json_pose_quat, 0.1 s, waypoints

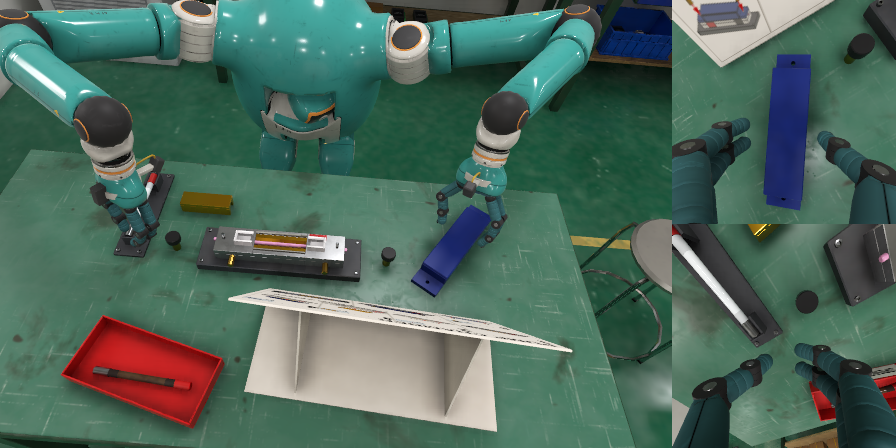R 539 -264 94, 13 -11 -99, 50 86 -3, 23, tips 0 -21 145, 12 20 146, -12 20 147. L 458 357 77, 33 -5 -94, -55 -82 -15, 74, tips 0 46 145, 12 -45 147, -12 -45 147. Base. Camera 971 96 757, -59 1 -81, -6 100 6
{"right": {"position": [0.539, -0.264, 0.094], "rotation": [0.076, 0.259, 0.962, -0.035], "gripper": 0.023, "thumb": [0.000, -0.021, 0.145], "index": [0.012, 0.020, 0.146], "middle": [-0.012, 0.020, 0.147]}, "left": {"position": [0.458, 0.357, 0.077], "rotation": [0.025, -0.939, 0.297, -0.170], "gripper": 0.074, "thumb": [0.000, 0.046, 0.145], "index": [0.012, -0.045, 0.147], "middle": [-0.012, -0.045, 0.147]}, "base": [0.000, 0.000, 0.000]}

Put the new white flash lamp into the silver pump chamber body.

{"right": {"position": [0.465, -0.287, 0.090], "rotation": [0.024, 0.079, 0.994, -0.065], "index": [0.012, 0.019, 0.146]}, "left": {"rotation": [0.026, -0.939, 0.297, -0.170], "gripper": 0.075, "thumb": [0.000, 0.047, 0.145], "index": [0.012, -0.046, 0.147]}}
